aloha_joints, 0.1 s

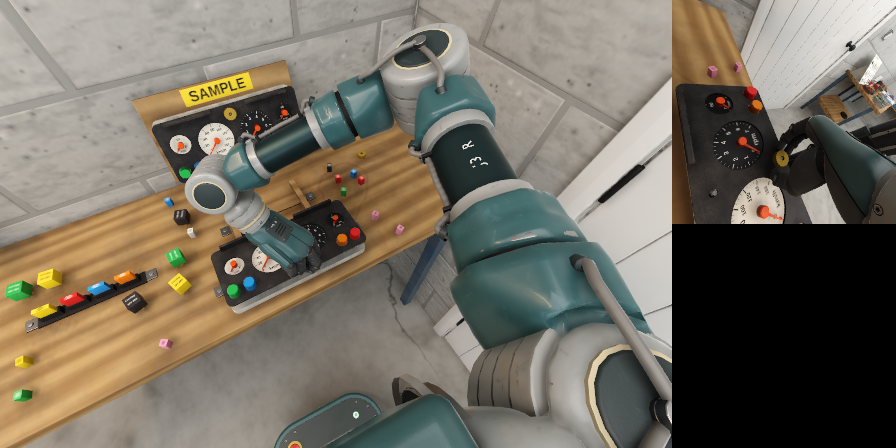R joints 94 23 -115 101 109 -98 -149, 400 -83 65, -1 0 -100, -72 -69 0, 29, tips 15 25 124, 24 69 125, 6 68 126, -10 40 66, -21 39 60. Torso joints 727. Base. Camera 119 -33 587, 51 -24 -82, -43 -90 0
[1.638, 0.397, -2.009, 1.759, 1.903, -1.707, -2.608, 0.30, 0.015, 0.025, 0.124, 0.024, 0.069, 0.125, 0.006, 0.068, 0.126, -0.010, 0.040, 0.066, -0.021, 0.039, 0.060, 0.727, 0.000, 0.000, 0.000]

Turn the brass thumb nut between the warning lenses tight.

[1.637, 0.397, -2.012, 1.756, 1.904, -1.703, -2.608, 0.21, 0.015, 0.029, 0.124, 0.024, 0.064, 0.125, 0.006, 0.062, 0.125, -0.010, 0.040, 0.065, -0.021, 0.039, 0.060, 0.729, 0.000, 0.000, 0.000]
